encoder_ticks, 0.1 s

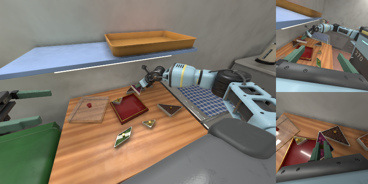R joints 104 49 -96 84 -96 35 7, 670 -259 126, 60 37 -71, 51 -86 -1, 13. L joints 60 46 -16 116 -61 69 -33, 427 149 343, 5 -97 -22, -100 -6 5, 110. Torso joints 465. Base. Camera 153 -34 542, 70 -31 -65, -40 -92 0
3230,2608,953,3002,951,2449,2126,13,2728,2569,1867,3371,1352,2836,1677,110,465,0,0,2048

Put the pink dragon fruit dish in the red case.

3204,2589,999,2943,1110,2479,1881,0,2728,2569,1868,3371,1352,2836,1677,110,465,0,0,2048
